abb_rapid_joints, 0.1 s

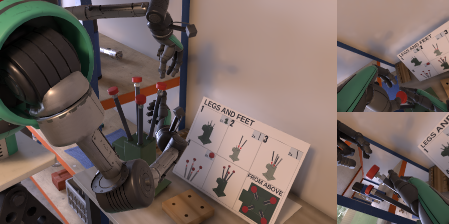R joints 17 15 -34 67 136 -40 -15, 486 42 317, -12 98 17, 98 15 -15, 0, tips 64 96 79, 23 70 99, 5 73 105, -13 67 99, -31 60 86. L joints 77 9 -77 76 45 -96 66, 531 -20 432, -18 14 -97, -98 -15 16, 31, tips 15 -25 123, 23 -71 125, 6 -72 125, -10 -40 66, -22 -39 59. Torso joints 438. Base. Camera -284 -741 897, 66 58 -48, 66 -75 1
T_ROB_R: MoveAbsJ [17.5,14.9,-34.3,66.9,136.0,-40.0,-15.1], vmax, fine, tool0;
T_ROB_R: g_MoveTo 0.0;
T_ROB_R: Set_thumb [64.2,96.0,79.2];
T_ROB_R: Set_index [22.6,70.1,99.4];
T_ROB_R: Set_middle [4.9,72.8,105.1];
T_ROB_R: Set_ring [-12.6,67.3,99.3];
T_ROB_R: Set_little [-30.5,60.5,85.8];
T_ROB_L: MoveAbsJ [77.0,8.5,-76.5,76.2,45.0,-96.4,66.4], vmax, fine, tool0;
T_ROB_L: g_MoveTo 31.3;
T_ROB_L: Set_thumb [15.4,-25.3,123.5];
T_ROB_L: Set_index [23.3,-71.3,125.0];
T_ROB_L: Set_middle [5.9,-71.8,124.8];
T_ROB_L: Set_ring [-10.4,-40.2,65.5];
T_ROB_L: Set_little [-21.7,-39.0,59.1];
Set_torso [438.2];
Set_base [0.0,0.0,0.0];

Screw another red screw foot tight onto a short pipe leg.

T_ROB_R: MoveAbsJ [17.2,14.9,-34.4,67.5,135.8,-39.7,-14.9], vmax, fine, tool0;
T_ROB_R: Set_thumb [64.1,95.5,79.9];
T_ROB_R: Set_index [22.1,60.5,90.6];
T_ROB_R: Set_middle [4.9,61.6,95.8];
T_ROB_R: Set_ring [-12.1,56.7,90.0];
T_ROB_R: Set_little [-29.9,55.0,81.2];
T_ROB_L: MoveAbsJ [76.8,9.0,-76.6,76.9,44.9,-96.4,66.6], vmax, fine, tool0;
T_ROB_L: g_MoveTo 39.6;
T_ROB_L: Set_thumb [14.7,-19.4,124.3];
T_ROB_L: Set_index [23.3,-74.2,125.6];
T_ROB_L: Set_middle [5.9,-73.9,125.3];
T_ROB_L: Set_ring [-10.6,-40.3,65.8];
T_ROB_L: Set_little [-20.9,-39.1,59.5];
